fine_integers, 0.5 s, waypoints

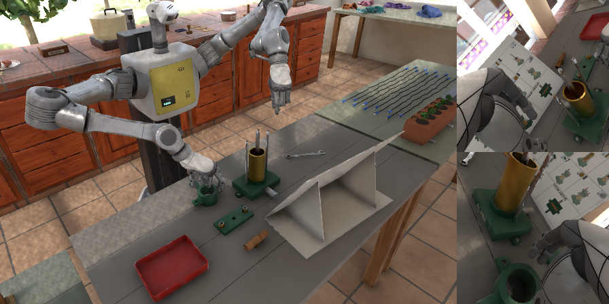R 598 -197 74, -6 6 -100, 81 59 -2, 74, tips 11 5 134, 26 95 136, 6 95 135, -12 47 61. L 626 107 271, -1 0 -100, -83 56 1, 17, tips 15 -27 134, 17 -74 136, 7 -47 80, -11 -44 71. Base. Camera 1269 -652 765, -63 53 -57, 65 76 -3
59788,-19661,7417,-13865,-27242,-359,7381,1109,477,13382,2613,9475,13584,640,9482,13546,-1154,4659,6081,62572,10739,27142,14642,-27741,-106,1670,1479,-2746,13390,1668,-7360,13559,709,-4713,7997,-1055,-4361,7147,0,0,0

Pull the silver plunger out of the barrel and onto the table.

59567,-22719,24864,-8890,-29961,-3,8962,998,-108,13374,2559,10345,13590,641,10336,13553,-1129,4401,7033,65619,-1059,26360,21806,-22576,-33,1672,1444,-2743,13385,1658,-7378,13558,704,-4707,7999,-1053,-4361,7156,-5,2,-2
